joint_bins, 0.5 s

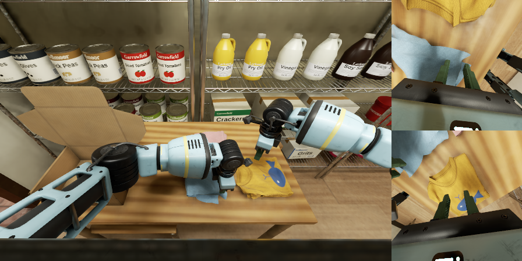R joints 84 45 -85 94 -102 85 -13, 483 -255 945, 0 0 -100, 88 -47 0, 33. L joints 76 -5 -93 75 66 -83 -5, 387 -102 860, 1 0 -100, -100 -6 -1, 33. Torso joints 510. Base. Head 0 44. Camera 105 0 1439, 72 0 -69, 0 -100 0

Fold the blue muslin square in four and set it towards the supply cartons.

128 134 128 133 128 127 119 77 128 124 127 122 129 129 116 76 128 128 128 128 128 128
